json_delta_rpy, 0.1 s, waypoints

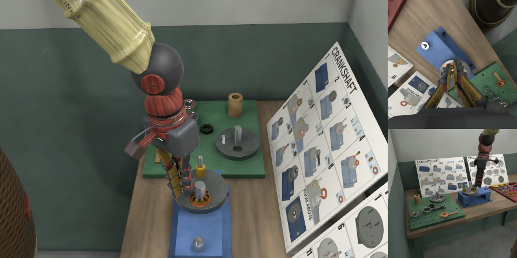R 541 -184 141, 10 -1 -100, -50 86 -6, 5. Camera 418 -713 743, 21 74 -64, 95 -31 -4

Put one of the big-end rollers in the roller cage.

{"arm": {"position": {"x": 4.5, "y": 0.1, "z": -3.6}, "grip": 0.00}}
